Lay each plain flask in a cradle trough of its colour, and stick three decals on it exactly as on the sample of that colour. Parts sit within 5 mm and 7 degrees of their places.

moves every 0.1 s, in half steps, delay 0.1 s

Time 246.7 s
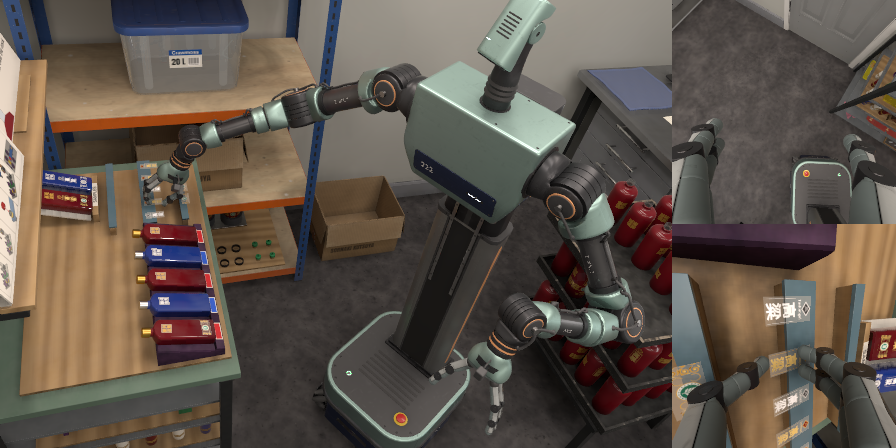C545 R410817573455588487415453475030t500476645i512523647m488523647e510738596 L605777403470590468427500568126t500575645i512426647m488426647e693752446

hold
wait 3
R502496501
R503496499
hold
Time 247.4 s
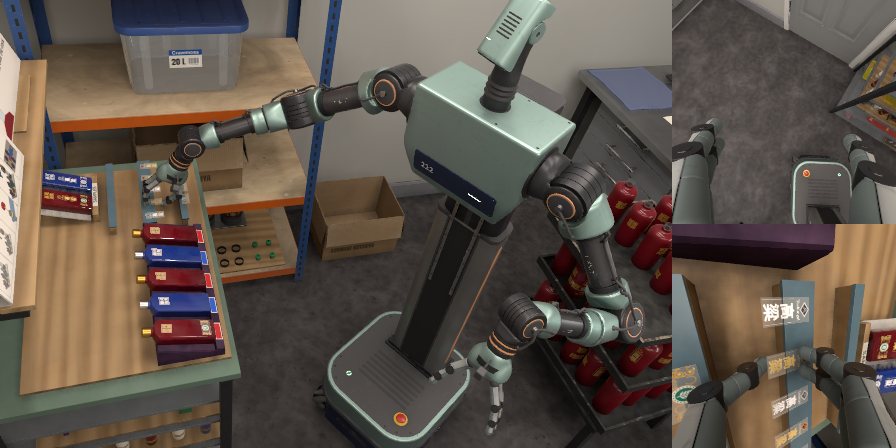C545 R410817573455588487415453475030t500476645i512523647m488523647e509739595 L605777403471590468427500568126t500575645i512426647m488426647e693752446

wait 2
R504496501t500505500i500495500m500494500
R504494501
R504492501t500505500i500495500m500494500
R506492502t500505500i500495500m500494500
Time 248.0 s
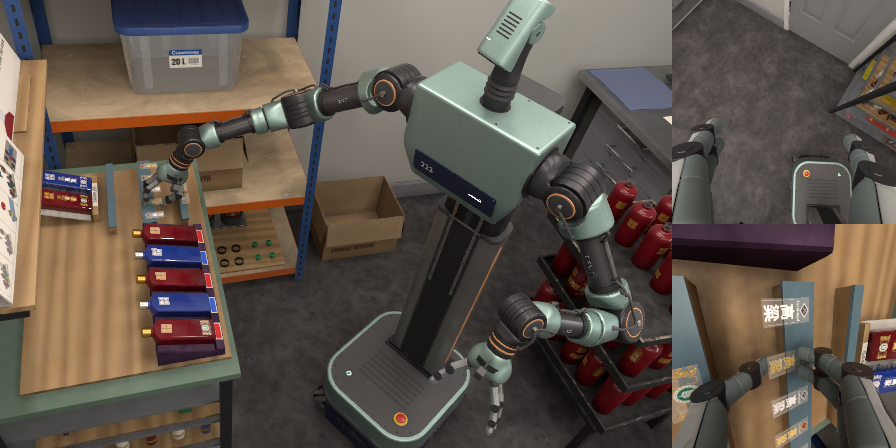C545 R410817572455588487415453475024t500479645i512520647m488520647e510738595 L605777403470590468427500568126t500575645i512426647m488426647e693752446

R506492502t500505500i500495500m500494500
R506492502t500505500i500495500m500494500
R506492500t500505500i500495500m500494500
R506492500t500505500i500495500m500494500
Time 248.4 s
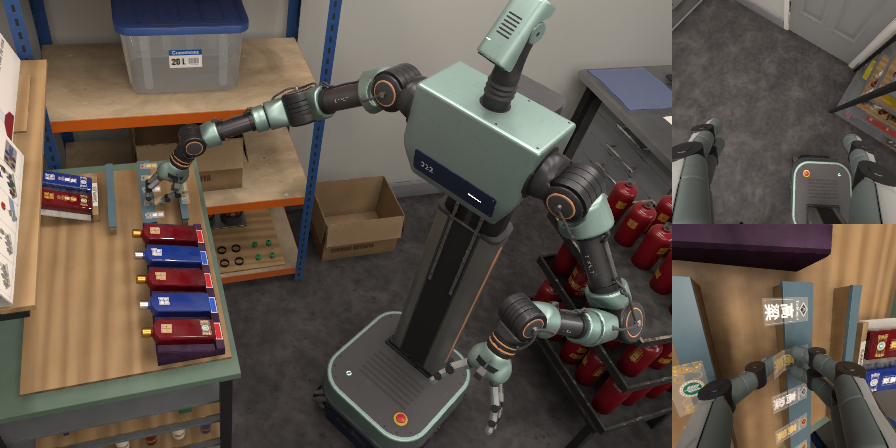C545 R410816573455588487415453475013t500484645i512515647m488514647e510737597 L605777403470590468427500568126t500575645i512426647m488426647e693752446

Rt500505500i500494500m500494500
R504494501t500505500i500494500m500494500
R504494501t500505500i500494500
R504494501t500501499i500499499m500498499
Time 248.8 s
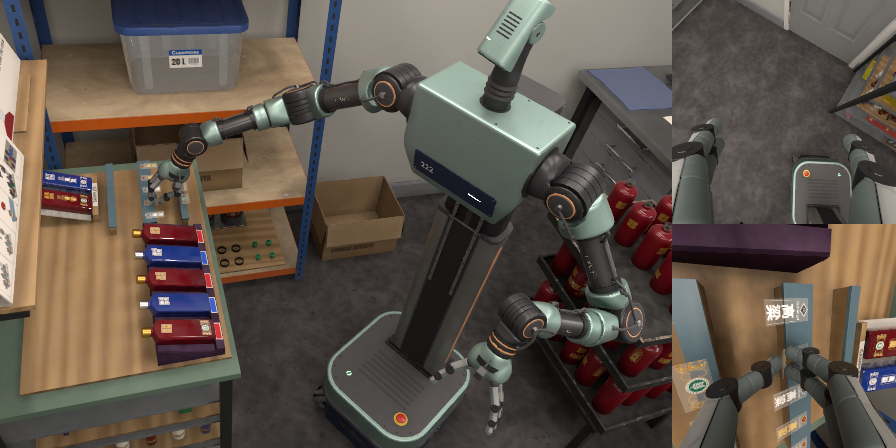C545 R411815573455588487415453475001t500490645i512509647m488507647e510737598 L605777403470590468427500568126t500575645i512426647m488426647e693752446

Rt500504498i500497498m500496498
R504496501t500507496i500495497m500493496
R502490501t500508496i500494497
R498480499t500508496m500493497
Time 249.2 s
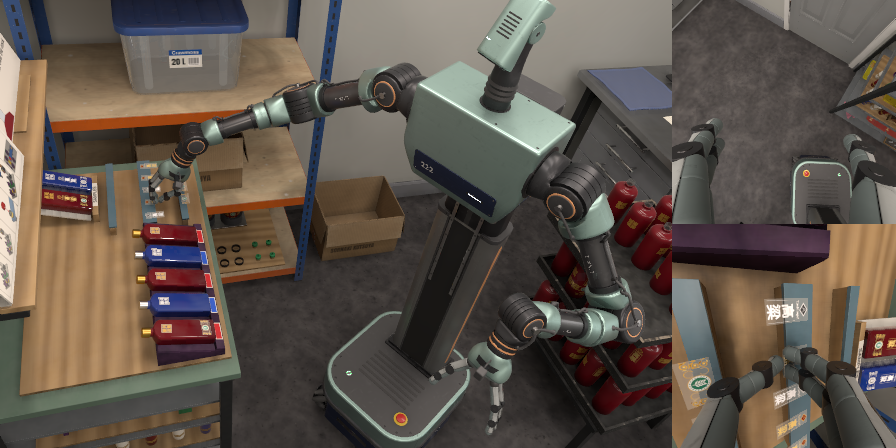C545 R411815573455588487415453475000t500491645i512507646m488505647e510736599 L605777403470590468427500568126t500575645i512426647m488426647e693752446

R496468499
R496460499i500494498
R498452499
R500450500
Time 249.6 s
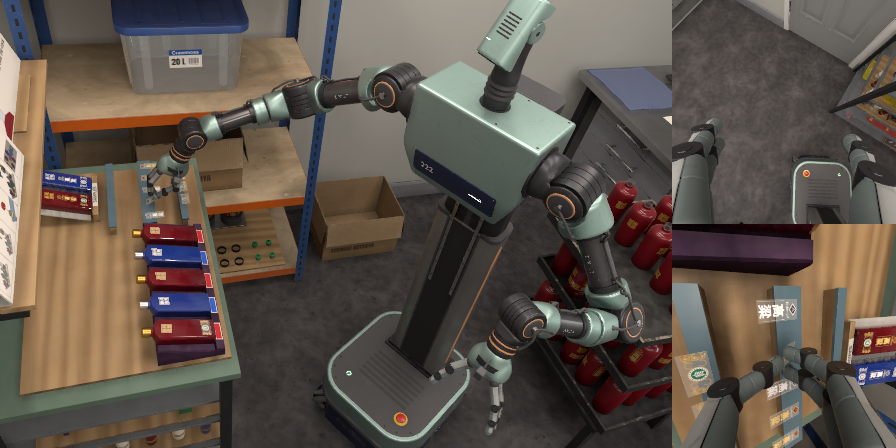C545 R410809573455588487415453475000t500492645i512507646m488505646e510733601 L605777403470590468427500568126t500575645i512426647m488426647e693752446

R502466501
R503486499
hold
hold
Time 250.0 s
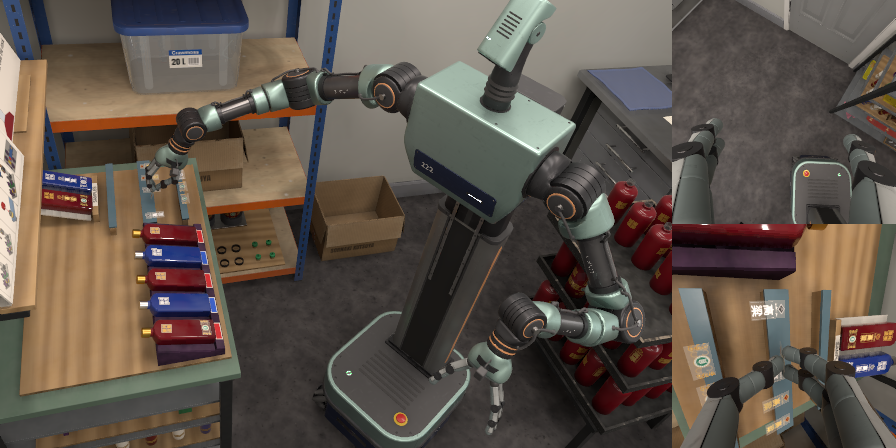C545 R410803573455588487415453475000t500492645i512506646m488505646e509729605 L605777403470590468427500568126t500575645i512426647m488426647e693752446

R510484482499500502500
R520468460499500504500
R530462434500500506500
R537464413499500508500
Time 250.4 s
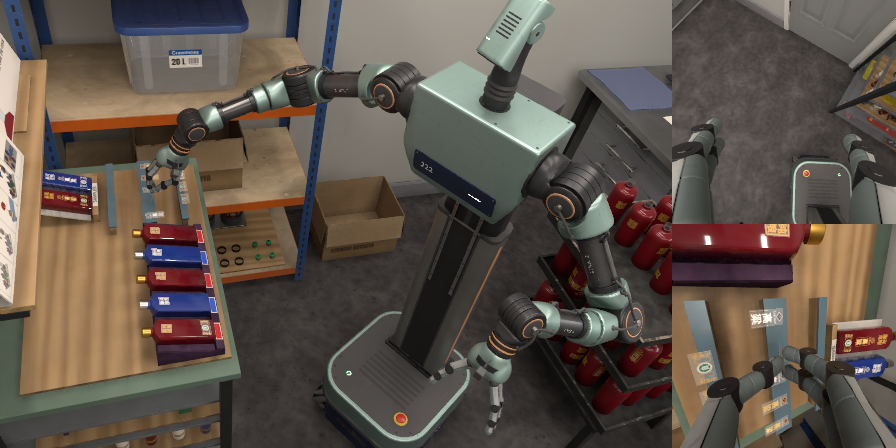C545 R412800568454588486416452475000t500492645i512506646m488505646e509727606 L605777403471590468427500568126t500575645i512426647m488426647e693752446

R544472399497500509500
R545480395497500509500
R547484391496500511500
R547486391496500513500
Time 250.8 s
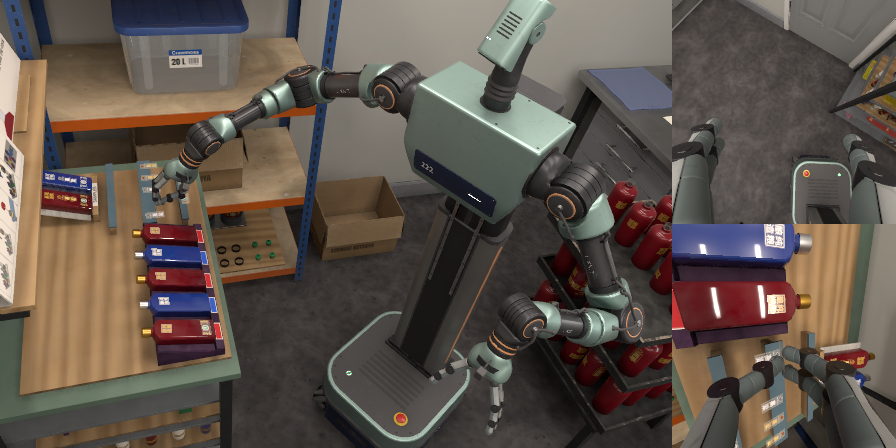C545 R420794548449585485419447476000t500492645i512506646m488505646e511730606 L605777403471590468427500568126t500575645i512426647m488426647e692753446

R546488393496498513500
R545490391496498513500
R544492392495500515500
R544494392495500515500
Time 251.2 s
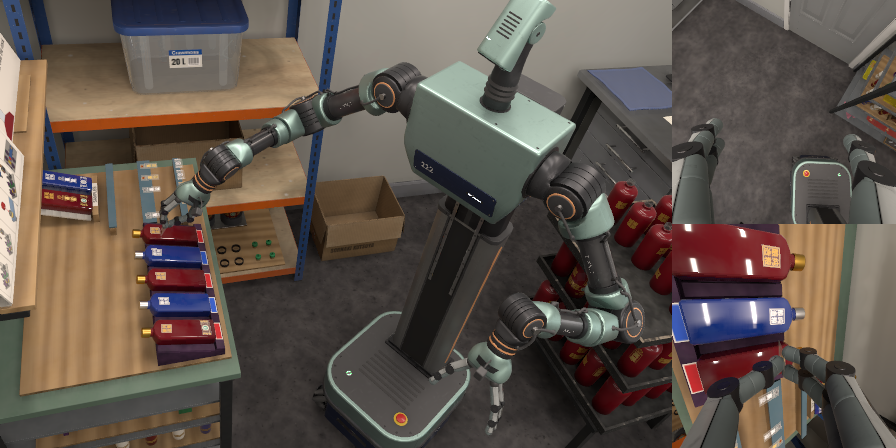C545 R430792525441579483425438477000t500492645i512506646m488505646e517747595 L605777403470590468427500568126t500575645i512426647m488426647e692753446

R546496393495500515500
R546498393496500513500
R543502394497500514500
R543504390497500514500
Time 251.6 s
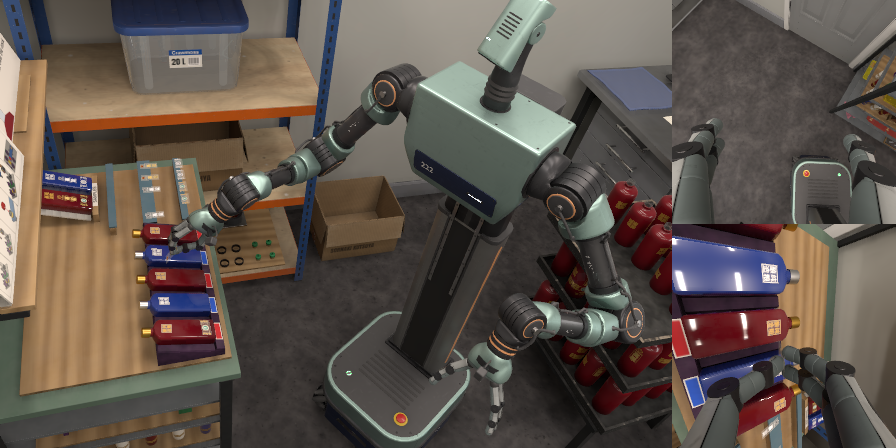C545 R439791502433572480431430480000t500492645i512506646m488505646e530763573 L605777403471590468427500568126t500575645i512426647m488426647e692753446

R543506390496500513500
R542508392496500511500
R538514397496500511500
R534520404497500509500
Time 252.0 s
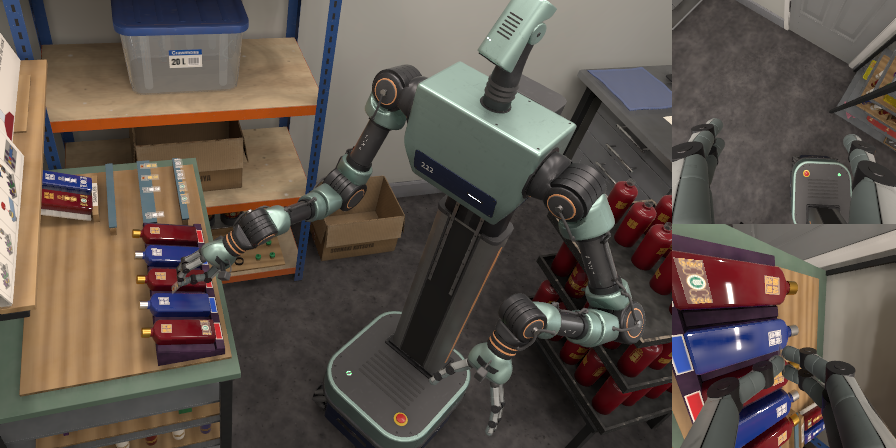C545 R448793479427565479438424481000t500492645i512506646m488505646e544768549 L605777402470590468427500568126t500575645i512426647m488426647e693752446

R526526422498498506500
R516528444499498504500
R507518473
hold
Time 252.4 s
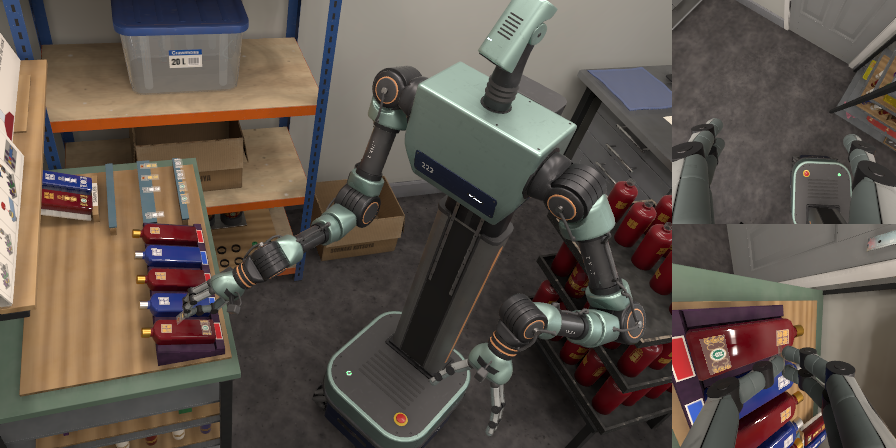C545 R453797462424561477442421482000t500492645i512506646m488505646e551766534 L605777402470590468427500568126t500575645i512426647m488426647e693752446

R501498503
R501498504
hold
hold
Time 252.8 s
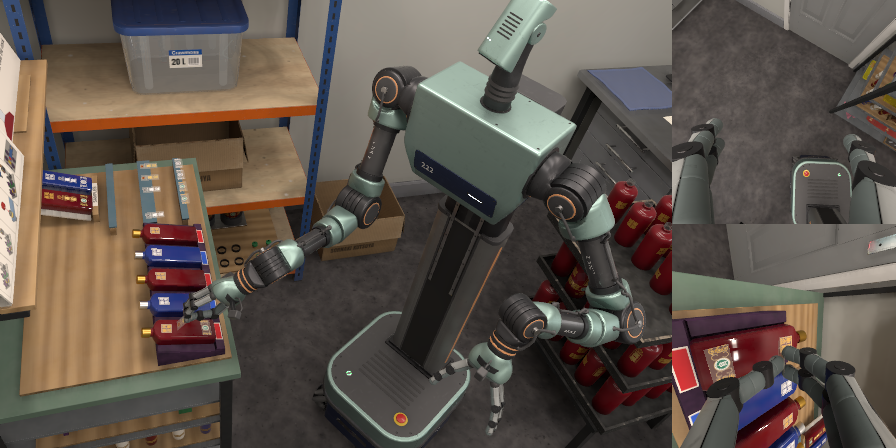C545 R454799460424560477442420482000t500492645i512506646m488505646e551766533 L605777403470590468427500568126t500575645i512426647m488426647e693752446

R499498504
R496500505
hold
hold
hold
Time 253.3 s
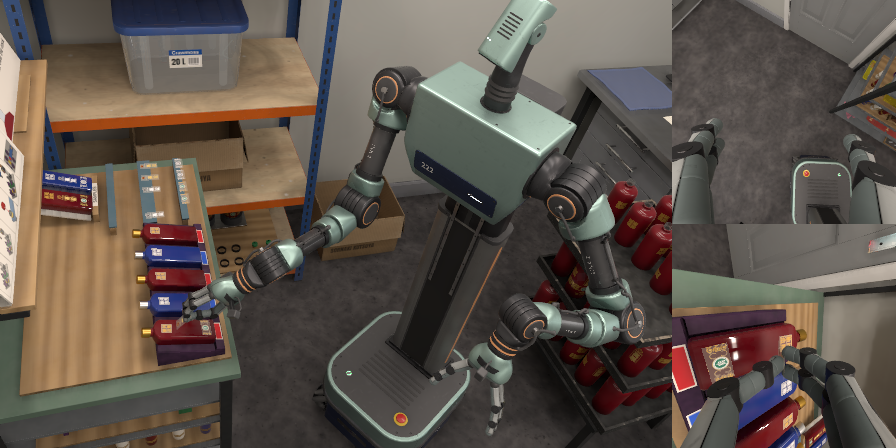C545 R453799460424560477442420482000t500492645i512506646m488505646e551766533 L605777402470590468427500568126t500575645i512426647m488426647e693752446

R500510500506498496500
R500520500510494489500
R502520501512494477500
R504514501511498466500
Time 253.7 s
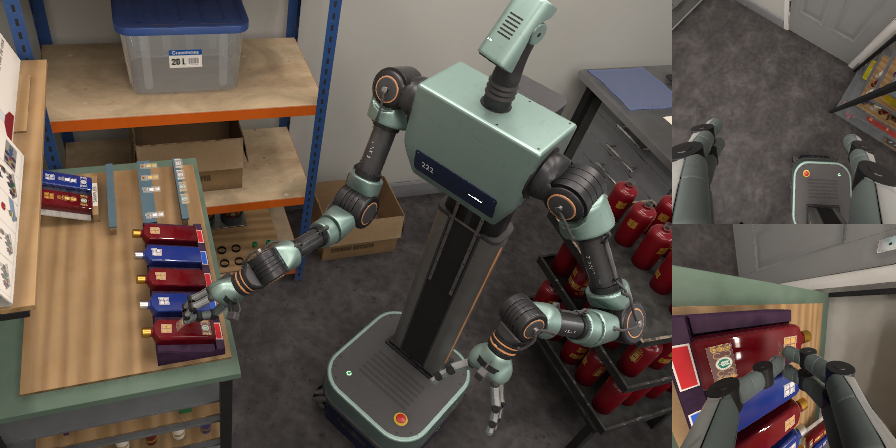C545 R453801460425563478441422479000t500492645i512506646m488505646e549765533 L605777402470590468427500568126t500575645i512426647m488426647e693752446

R501508503511500461500
R501508503511500461500
R499508502511500461500
R497508501511500460500
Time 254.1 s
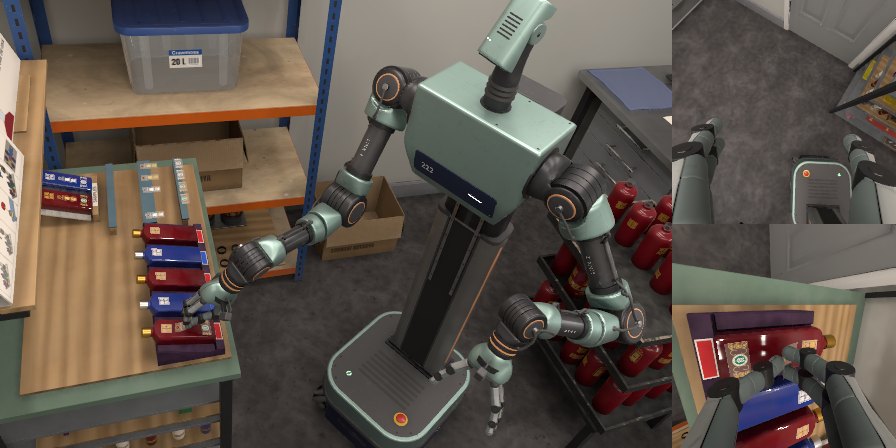C545 R454804460443580483425440472000t500492645i512506646m488505646e540761529 L605777402470590468427500568126t500575645i512426647m488426647e693752446

R496508501511500461500
R496510501511500461500
R494510500510500463500
R494510500509500467500
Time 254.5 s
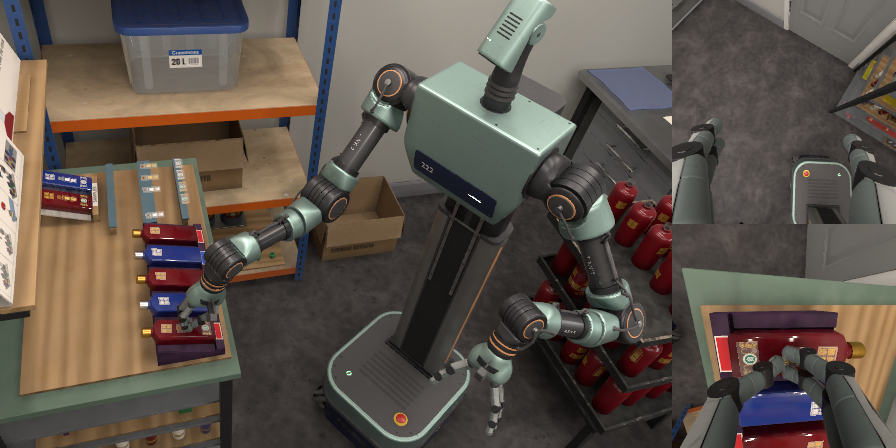C545 R454807460468594490411466468000t500492645i512506646m488505646e526751522 L605777402470590468427500568126t500575645i512426647m488426647e693752446

R497510503506500477500m500496499
R501510504504500489500
R503508505501500496500
hold
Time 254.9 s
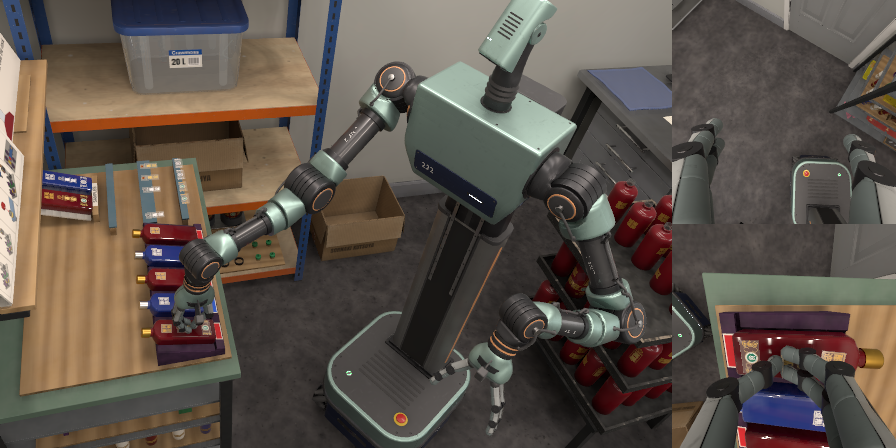C545 R453808460487599496407487467000t500491645i512505646m488503646e517740517 L605777402470590468427500568126t500575645i512426647m488426647e693752446

Rt500506497i500499500m500499500
Rt500497499i500499500
hold
Rt500497499i500501500m500500501
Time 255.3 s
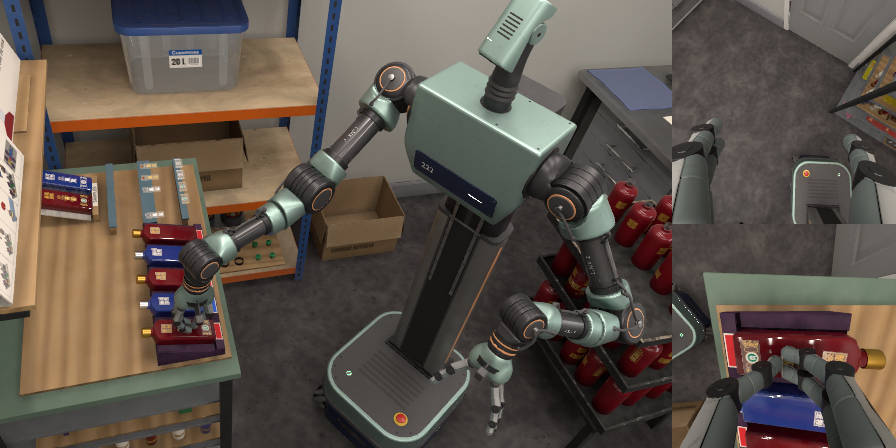C545 R453808460488599496407487467000t500490645i512505646m488504646e517740517 L605777403470590468427500568126t500575645i512426647m488426647e693752446

Rt500497499m500501500
Rt500497499m500502501
Rt500496499
Rt500496499
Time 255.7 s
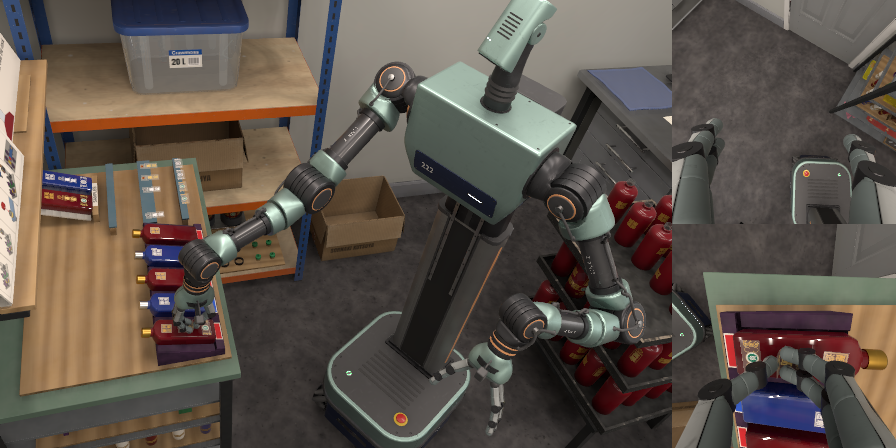C545 R453809460488599496407487467001t500485644i512504645m488502645e517740517 L605777402470590468427500568126t500575645i512426647m488426647e693752446

hold
hold
hold
Rt500488502
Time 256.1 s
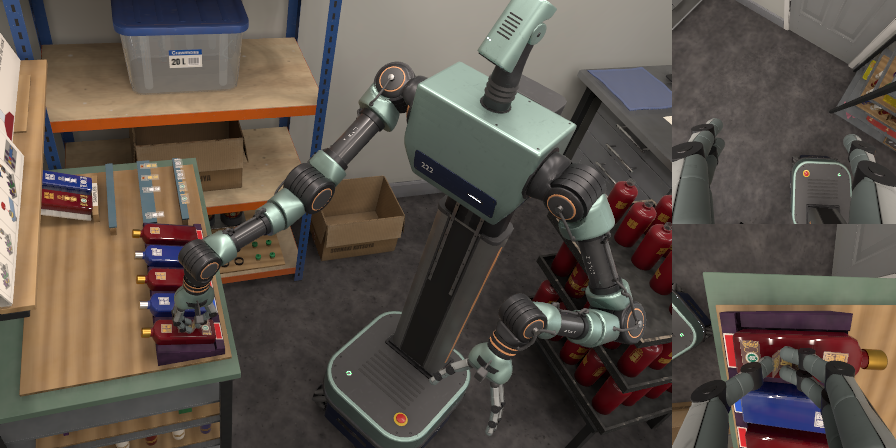C545 R453809460488599496407487467005t500481644i512504645m488502645e517740517 L605777402470590468427500568126t500575645i512426647m488426647e693752446

Rt500485503
Rt500486502
Rt500489500
hold
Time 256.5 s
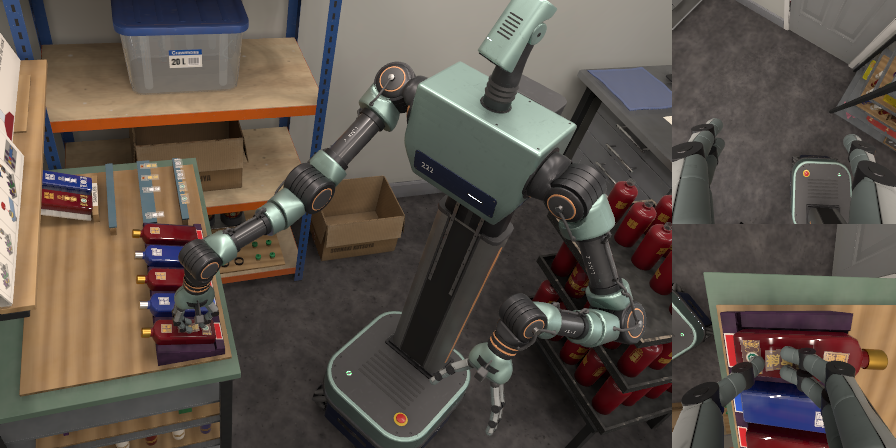C545 R453808460488599496407487467017t500470646i512505645m488502645e517740517 L605777402470590468427500568126t500575645i512426647m488426647e693752446

Rt500497499
hold
hold
R501496503498506506500
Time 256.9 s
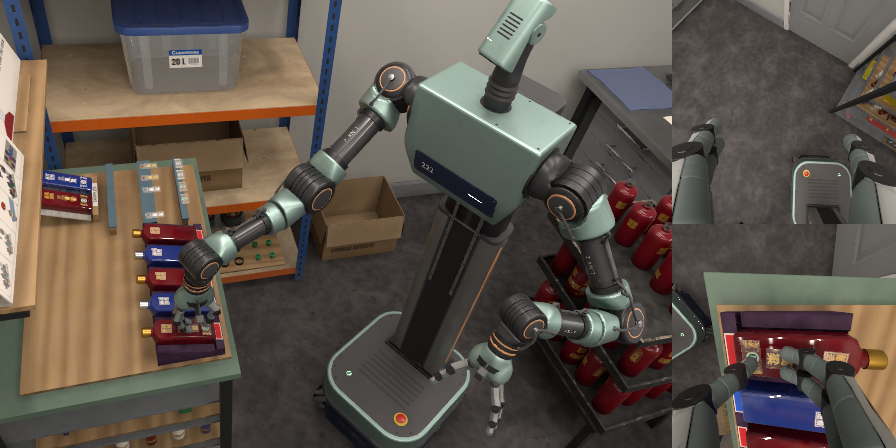C545 R453808460488599496407488467024t500462645i512505645m488503645e517740517 L605777402470590468427500568126t500575645i512426647m488426647e693752446

R501488503496510511500
R492482499493508515500
R480484496494504517500
R476492496496500513500
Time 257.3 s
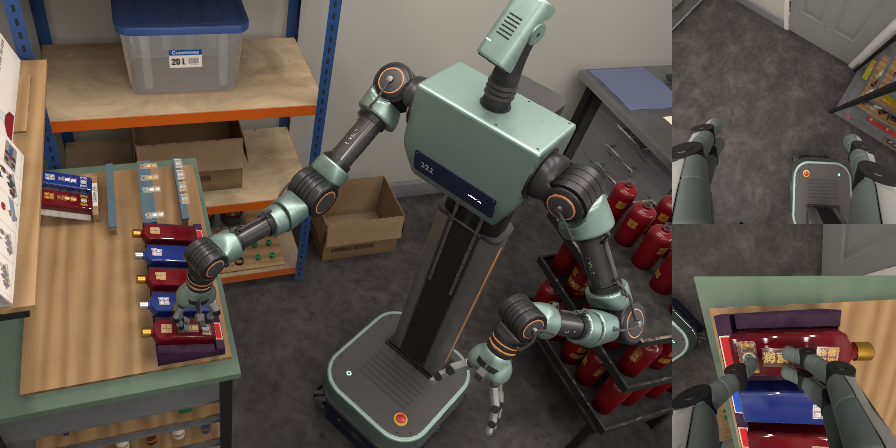C545 R452806459480598494406479472025t500463645i512506646m488504646e520744519 L605777402470590468427500568126t500575645i512426647m488426647e693752446

R482502496497500508500
R488508498498500506500
R494512500
R499508502
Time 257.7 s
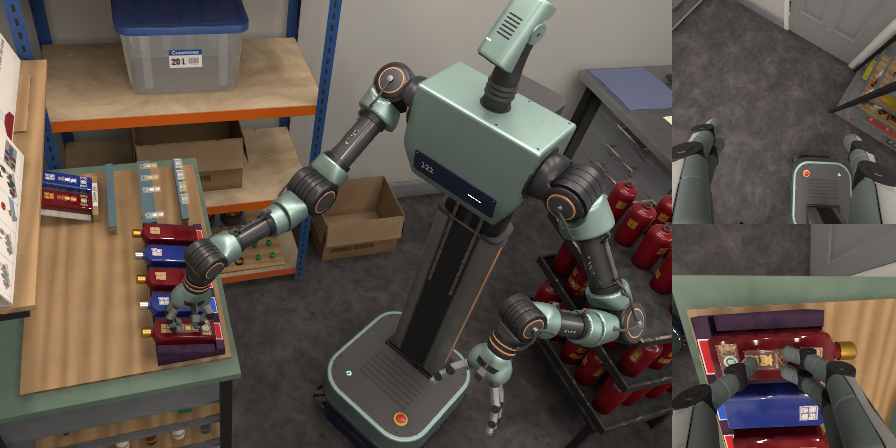C545 R448807458475596493408474472026t500462645i512506646m488503646e520744519 L605777402470590468427500568126t500575645i512426647m488426647e693752446

Rt500502501
R501500503t500502501
R503492503t500503501
R505482504t500503501
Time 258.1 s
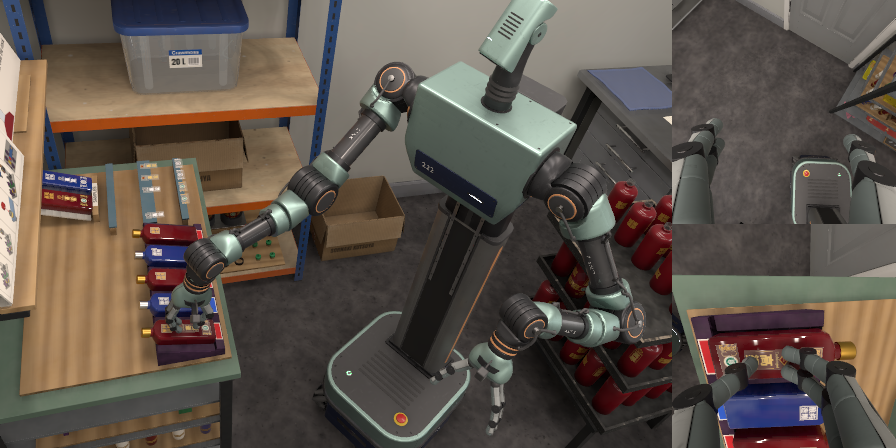C545 R448807458475596493408474472025t500463646i512506646m488504646e519743518 L605777402470590468427500568126t500575645i512426647m488426647e693752446

R509472505t500501500
R511470506t500498500
R507476504
R504486501
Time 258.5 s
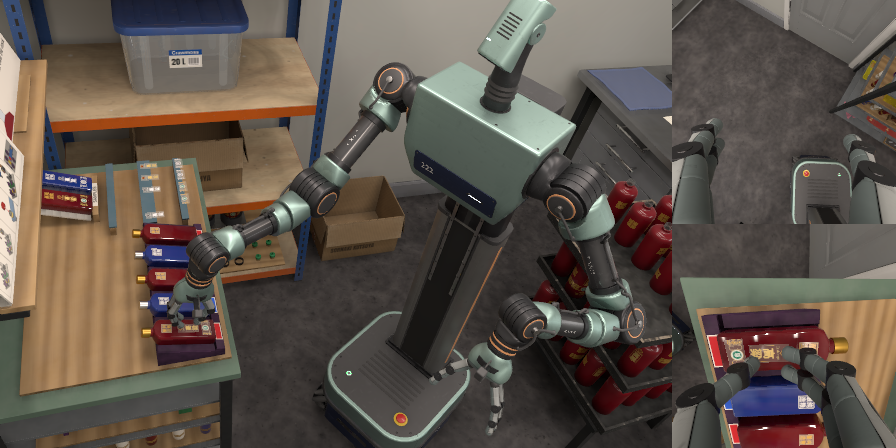C545 R450802459474596492408473472024t500464646i512506646m488504646e521746520 L605777403470590468427500568126t500575645i512426647m488426647e693752446

hold
hold
hold
hold
hold
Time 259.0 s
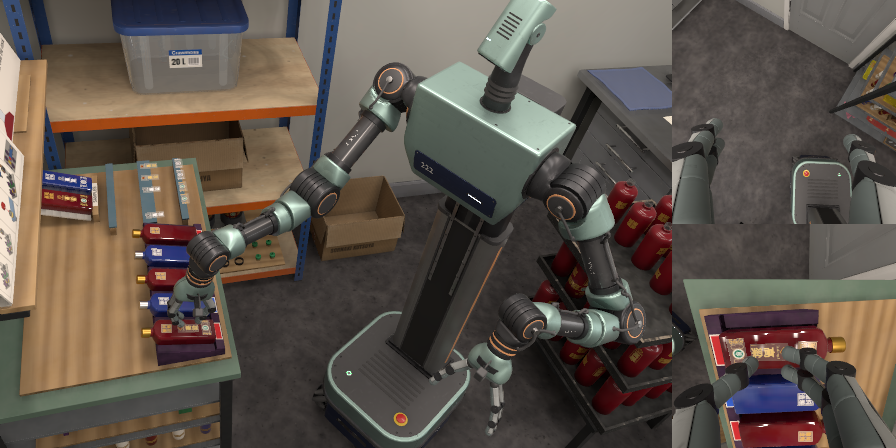C545 R450801459475596492408473472025t500463646i512506646m488504646e521746520 L605777402470590468427500568126t500575645i512426647m488426647e693752446

hold
R502496501
hold
hold
hold
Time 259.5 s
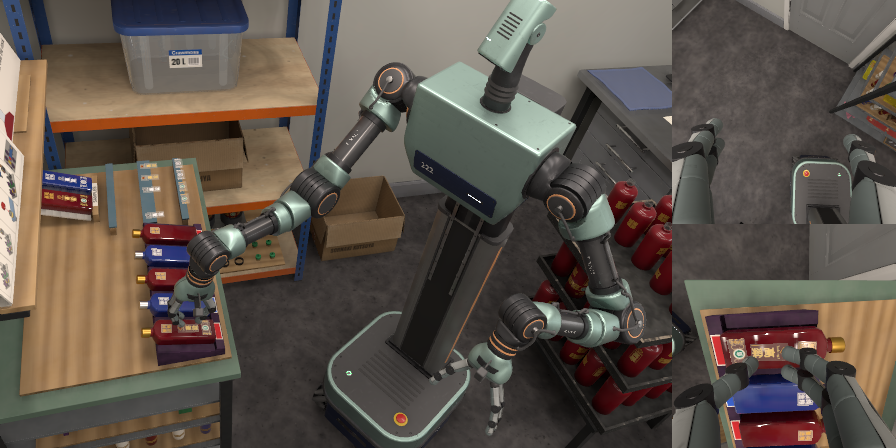C545 R450801459475596492408473472025t500463646i512506646m488504646e521746520 L605777402470590468427500568126t500575645i512426647m488426647e693752446

R498486525t500513499i500517501m500519500
R494474551499500502500
R488472580m500516500
R482476597499500504500t500504500
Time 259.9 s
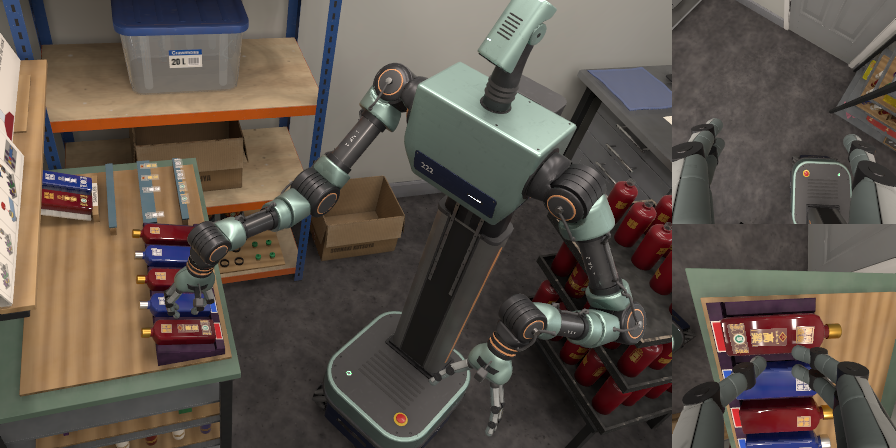C545 R449797465474596492408472472028t500474645i512519646m488518646e521749524 L605777402470590468427500568126t500575645i512426647m488426647e693752446

R474484609498500506500
R470492615498500506500
R470498616498500506500
R469502618497500508500
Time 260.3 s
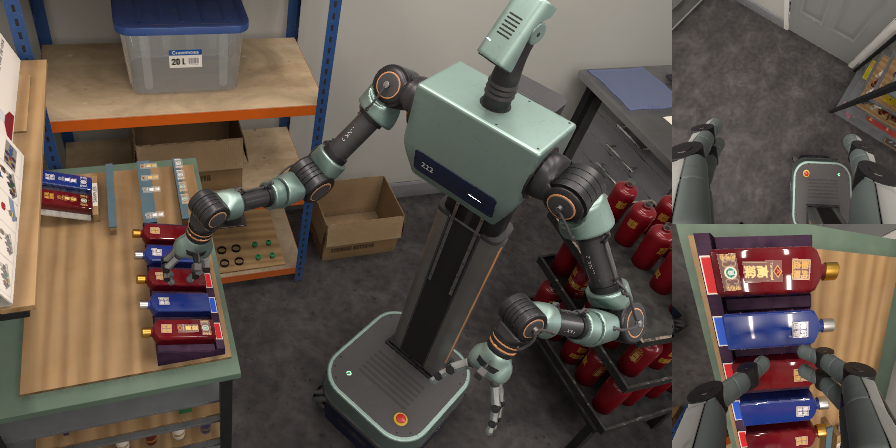C545 R443795488470595491409468473030t500476645i512523647m488523646e519755543 L605777403470590468427500568126t500575645i512426647m488426647e693752446

R468504616497500508500
R468506616497500508500
R467508613497500508500
R466512615499500508500
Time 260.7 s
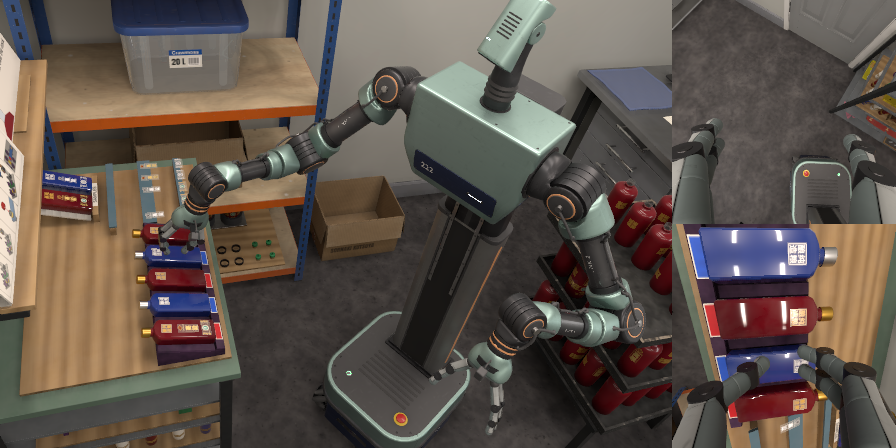C545 R436796512465593489411463473030t500476645i512523647m488523646e515754568 L605777403470590468427500568126t500575645i512426647m488426647e693752446

R467512611497500508500
R466516615497500508500
R465520613497500508500
R463524610498500506500
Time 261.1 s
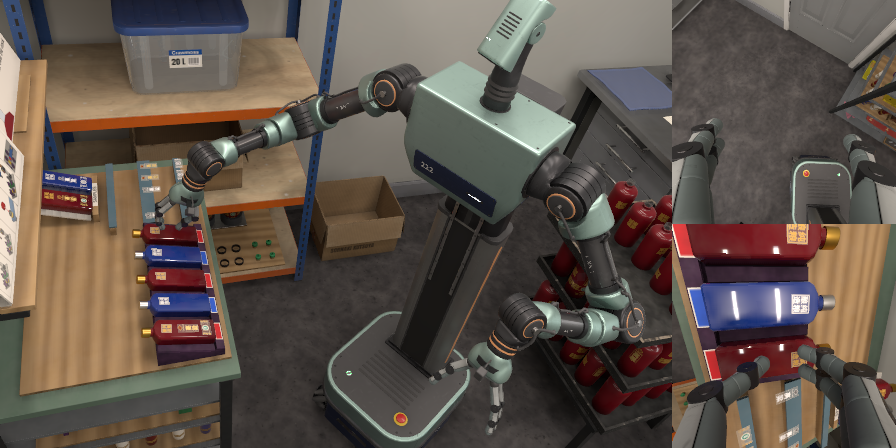C545 R428799536459591488413458474030t500476645i512523647m488523646e513744591 L605777403470590468427500568126t500575645i512426647m488426647e693752446

R463532604498502506500
R463538593498502506500
R470542572
R476538547501500503500
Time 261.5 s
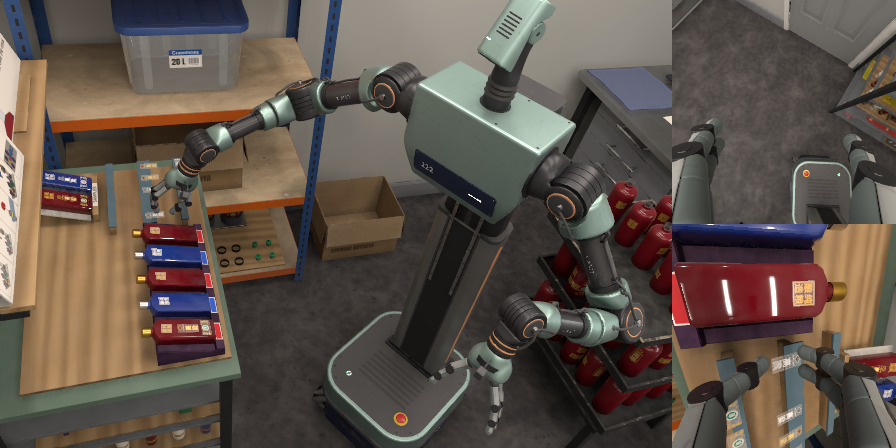C545 R419807556456589487415454475030t500476645i512523647m488523646e512736602 L605777403470590468427500568126t500575645i512426647m488426647e693752446

R489524520
hold
R502498501499500502500
hold
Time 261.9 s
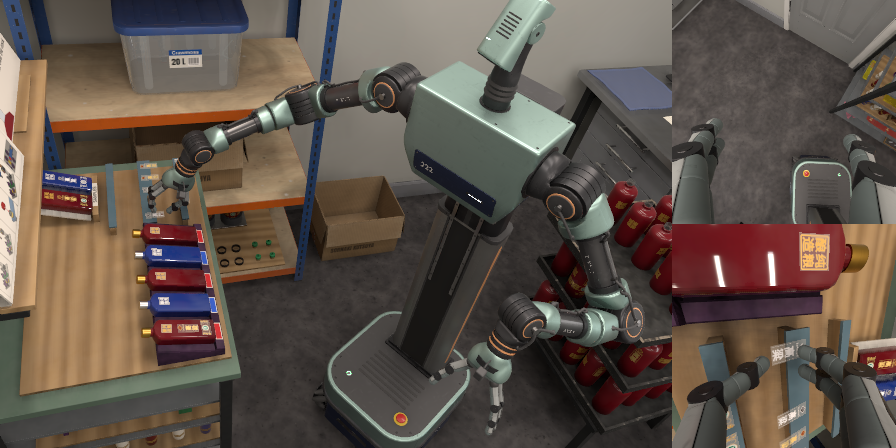C545 R417812560456589487415454475030t500476645i512523647m488523646e512738600 L605777403470590468427500568126t500575645i512426647m488426647e693752446

hold
hold
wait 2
R503496499
hold
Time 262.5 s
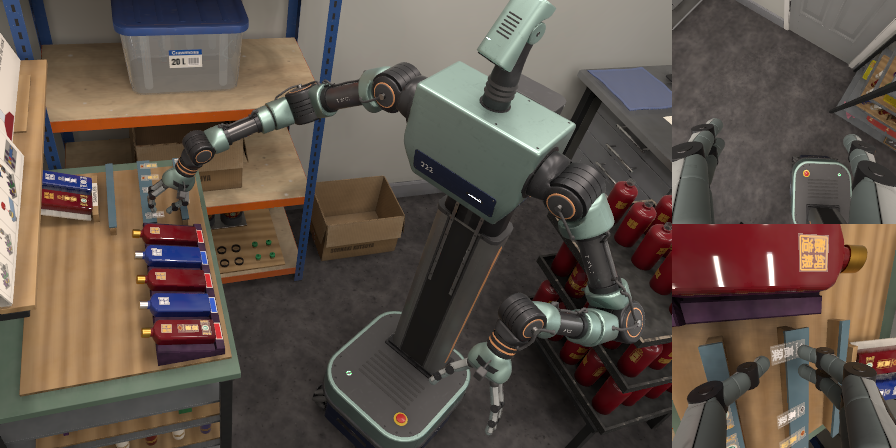C545 R417812560455588486415453475030t500476645i512523647m488523646e512738600 L605777403471590468427500568126t500575645i512426647m488426647e693752446

hold
hold
R500510500
R498522499
R494526498
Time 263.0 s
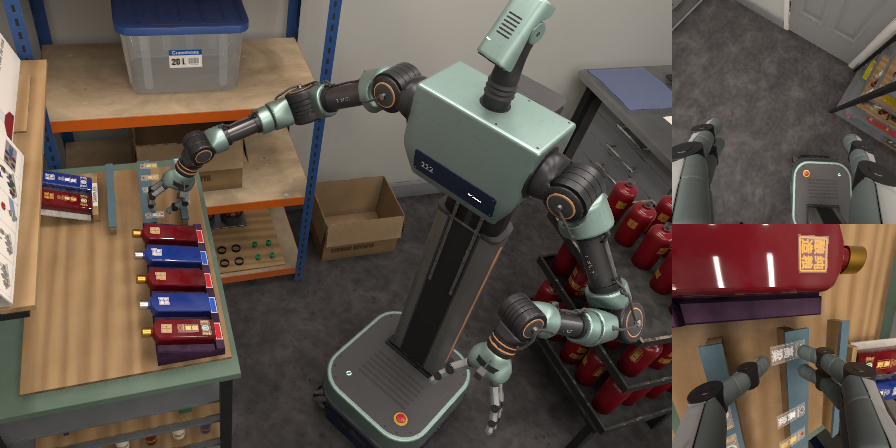C545 R416812560455588487415453475030t500476645i512523647m488523646e512738600 L605777403470590468427500568126t500575645i512426647m488426647e693752446

R492520497502498501500
R491512497
R491504497500500500500
R494500498
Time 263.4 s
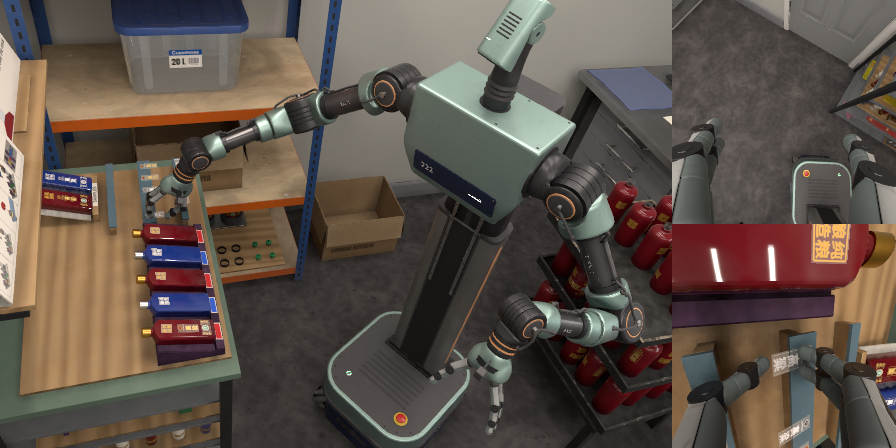C545 R415817560455588487415453474030t500476645i512523647m488523646e512742594 L605777403470590468427500568126t500575645i512426647m488426647e693752446

hold
hold
R504496501t500504500i500496500m500496500
R504494501t500505500i500495500
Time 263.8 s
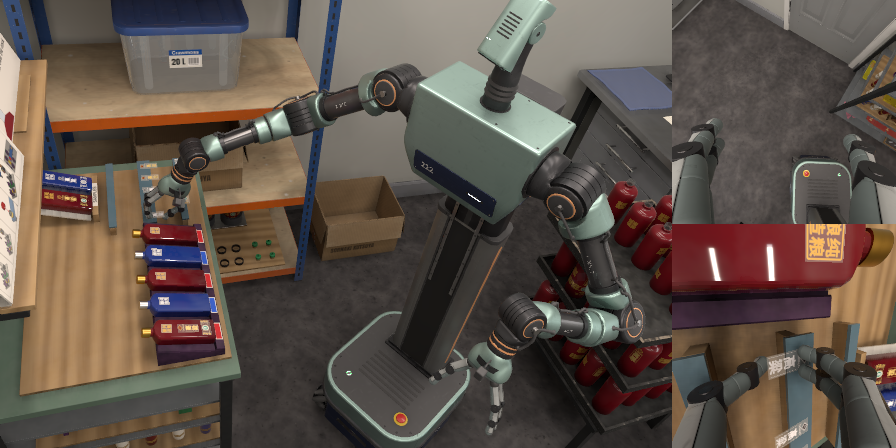C545 R414817559455588487415453475030t500476645i512523647m488523646e511742593 L605777403470590468427500568126t500575645i512426647m488426647e693752446

R504492501t500505500m500495500
R506492502t500505500i500495500m500495500
R506492502t500505500i500495500m500495500
R506492500t500505500i500495500m500495500
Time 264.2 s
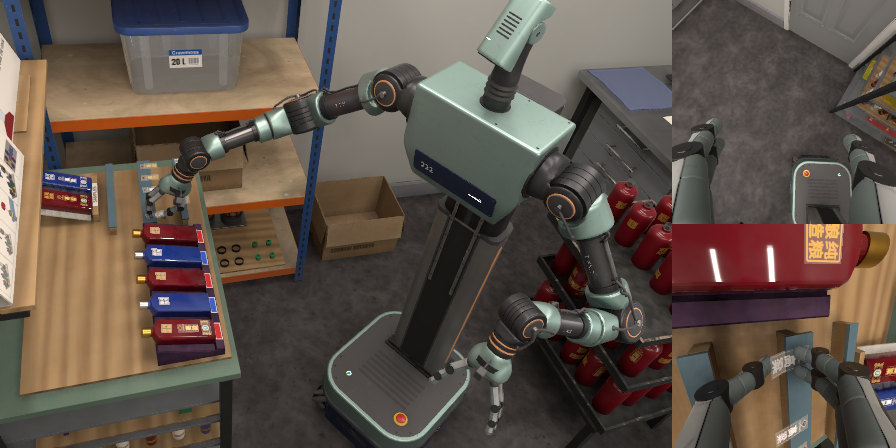C545 R414816560455588487415453475018t500482645i512517647m488517646e512742594 L605777403470590468427500568126t500575645i512426647m488426647e693752446

R506492502t500505500i500495500m500495500
Rt500505500i500495500m500495500
R504494501t500505500i500495500m500495500
R504492499t500505500i500495500m500495500
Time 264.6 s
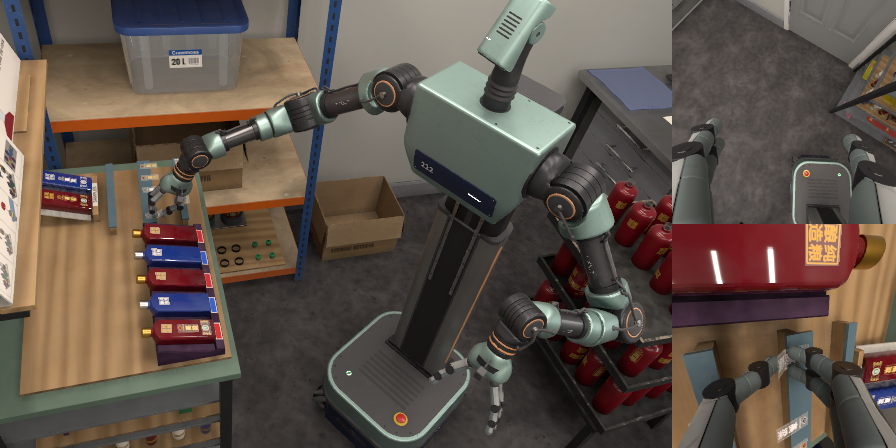C545 R415816560455589487415453475006t500488645i512511647m488512647e512741595 L605777403470590468427500568126t500575645i512426647m488426647e693752446

R504492501t500505500i500495500m500495500
Rt500504500i500495500m500495500
R504496501t500502499i500498499m500499499
Rt500505497i500496498m500497498
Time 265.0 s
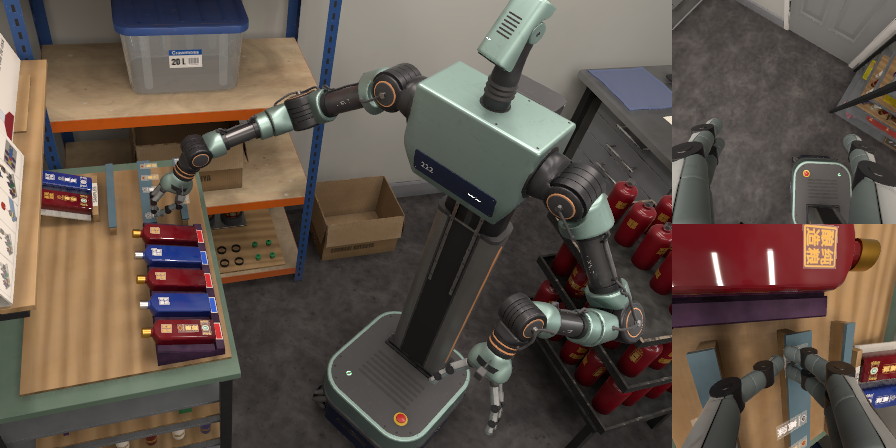C545 R415815560455588487415453475000t500492646i512508647m488508647e512740596 L605777403470590468427500568126t500575645i512426647m488426647e693752446

R502490501t500508496i500494497m500495497
R500482500t500508496i500494497m500494497
R498470499i500494497
R496460499m500494498
